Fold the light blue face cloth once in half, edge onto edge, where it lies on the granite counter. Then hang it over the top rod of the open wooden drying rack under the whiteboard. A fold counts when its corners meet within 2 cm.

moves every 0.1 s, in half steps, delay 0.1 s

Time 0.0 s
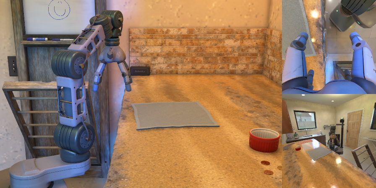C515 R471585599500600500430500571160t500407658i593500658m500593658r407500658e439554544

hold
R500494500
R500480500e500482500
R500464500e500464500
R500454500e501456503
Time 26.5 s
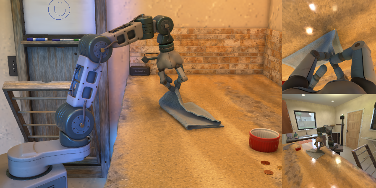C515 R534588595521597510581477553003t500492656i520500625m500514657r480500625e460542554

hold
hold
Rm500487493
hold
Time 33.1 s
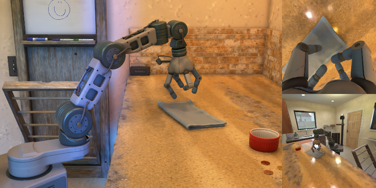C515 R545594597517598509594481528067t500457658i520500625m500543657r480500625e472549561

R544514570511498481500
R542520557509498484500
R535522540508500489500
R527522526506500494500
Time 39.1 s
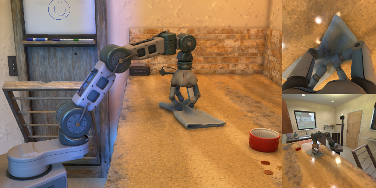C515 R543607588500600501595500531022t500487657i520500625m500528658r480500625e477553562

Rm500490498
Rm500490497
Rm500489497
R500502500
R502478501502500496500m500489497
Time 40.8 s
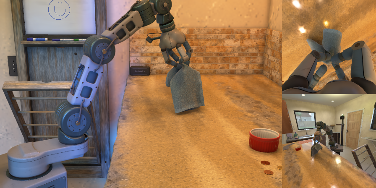C515 R540564597536592518587460529009t500495654i520500625m500523659r480500625e462544560

hold
R502500501
hold
hold
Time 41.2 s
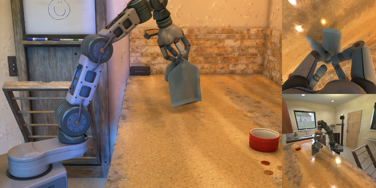C515 R539561598539590520586457528009t500495654i520500625m500523659r480500625e460543560

hold
R500500500501500498500
hold
hold
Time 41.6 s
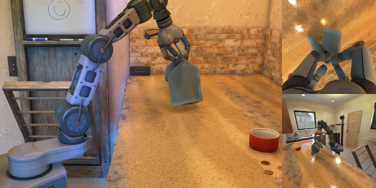C515 R539561599539590520586457528009t500495654i520500625m500523659r480500625e460543560

hold
hold
hold
hold
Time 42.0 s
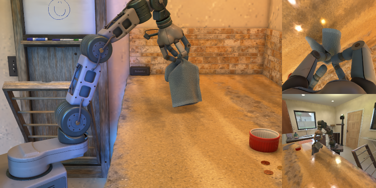C515 R539561599539590520586456528009t500495654i520500625m500523659r480500625e460543560

hold
hold
hold
hold
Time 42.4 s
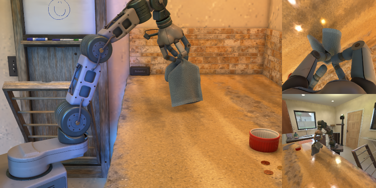C515 R539561599539590520586456528009t500495654i520500625m500523659r480500625e460543560

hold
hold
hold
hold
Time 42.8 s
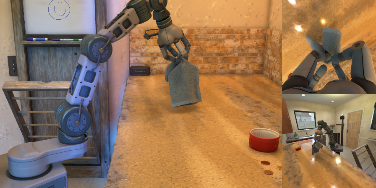C515 R539561599539590520586456528009t500495654i520500625m500523659r480500625e460543560

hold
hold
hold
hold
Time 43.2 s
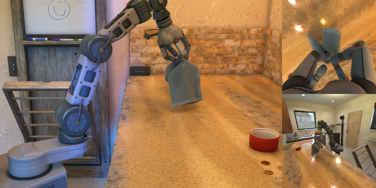C515 R539561599539590520586456528009t500495654i520500625m500523659r480500625e460543560

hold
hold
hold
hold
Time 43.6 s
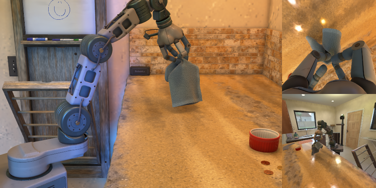C515 R539561599539590520586456528009t500495654i520500625m500523659r480500625e460543560

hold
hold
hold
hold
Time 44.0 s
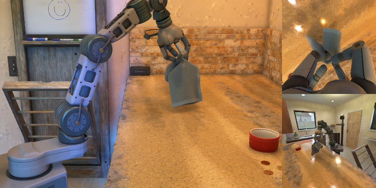C515 R539561599539590520586456528009t500495654i520500625m500523659r480500625e460543560

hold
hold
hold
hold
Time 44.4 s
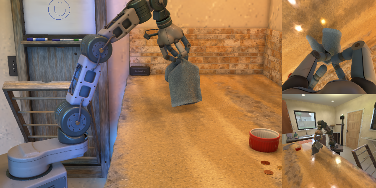C515 R539561599539590520586456528009t500495654i520500625m500523659r480500625e460543560

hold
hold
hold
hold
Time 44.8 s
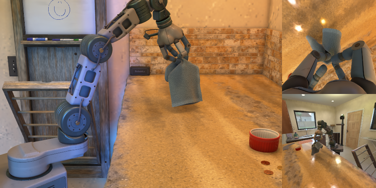C515 R539561599539590520586456528009t500495654i520500625m500523659r480500625e460543560

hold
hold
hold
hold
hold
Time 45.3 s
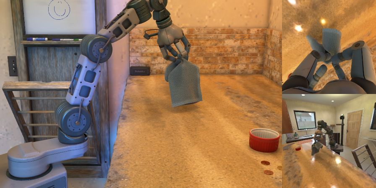C515 R539561599539590520586456528009t500495654i520500625m500523659r480500625e460543560

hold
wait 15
R481496522504502502500
R460492544507504504500
R442490564511504506500
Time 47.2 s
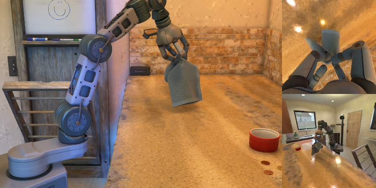C515 R537560601538590521586457526009t500495654i520500625m500523659r480500625e459543560

R435490569512506507500
R434490571514506508500
R432488574514506508500
R431488576514506508500
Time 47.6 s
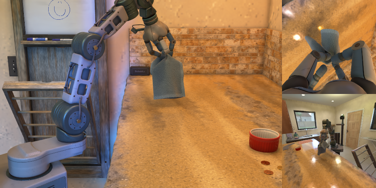C515 R522558617535589528589459519009t500495654i520500625m500523659r480500625e452542565

R432488574515508506500
R432488574515508506500
R432488574514506508500
R432490574514506508500
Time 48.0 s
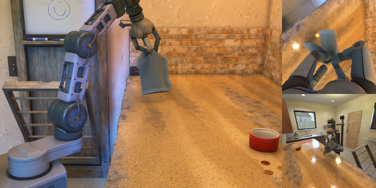C515 R507556633532588536592462509008t500495655i520500625m500523659r480500625e445541570

R433490573514506508500
R430488573515506506500
R432488574515506506500m500486494
R431488572514508508500
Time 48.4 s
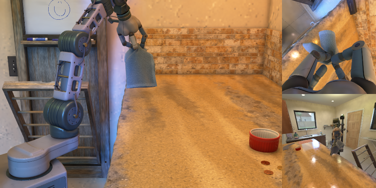C515 R493554650530585543594467501008t500495655i520500625m500522659r480500625e438541577

R427490570513508509500
R422490562512508511500m500486494
R417490555511510513500
R412492548511512517500
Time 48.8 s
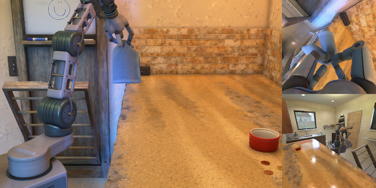C515 R476551664526583549596474493008t500495655i520500625m500522659r480500625e430542585

R407494540510514519500m500486494
R407496533509514521500
R405494532509512521500m500486494
R406496530509512521500
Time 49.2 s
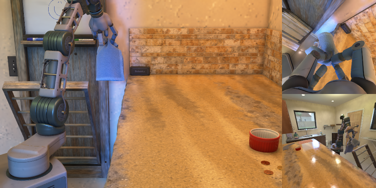C515 R456550673519583553598490481008t500494655i520500625m500521659r480500625e420542590

R406496530508514523500m500486494
R404496529508514523500
R403496531508514523500m500486494
R404496529508514523500
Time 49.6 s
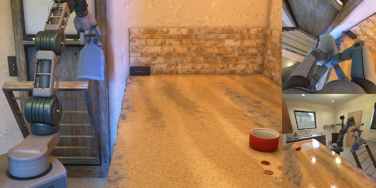C515 R435550680511582557596507471008t500494655i520500625m500521659r480500625e411543593

R404496529506512522500
R402500528506510519500m500486494
R403504527506510519500
R403510520502508517500
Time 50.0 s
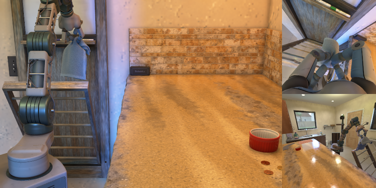C515 R414549686504580560590523463008t500494656i520500625m500520659r480500625e401544596

R405518516497504514500
R406524512493500512500m500486494
R411528508492498511500
R429524504493496508500
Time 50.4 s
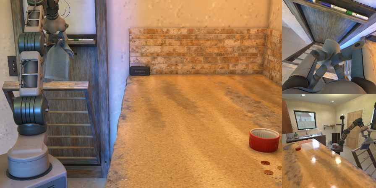C515 R393554689497582558586531460008t500493656i520500625m500520659r480500625e391545598

R448518503494496506500m500486493
R472510501
hold
hold
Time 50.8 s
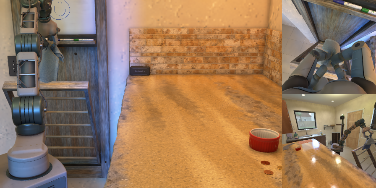C515 R383558690493584555586533461008t500493656i520500625m500520658r480500625e386546600

hold
hold
hold
hold
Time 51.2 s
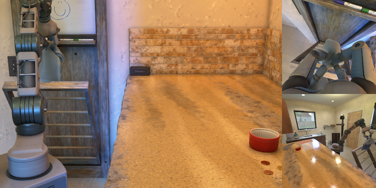C515 R383557690493583555586533461008t500493656i520500625m500520658r480500625e386546600

hold
hold
hold
hold
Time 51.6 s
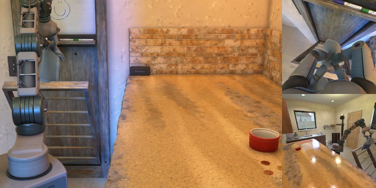C515 R383557690493583555586533461008t500493656i520500625m500520658r480500625e386546600

hold
hold
hold
hold
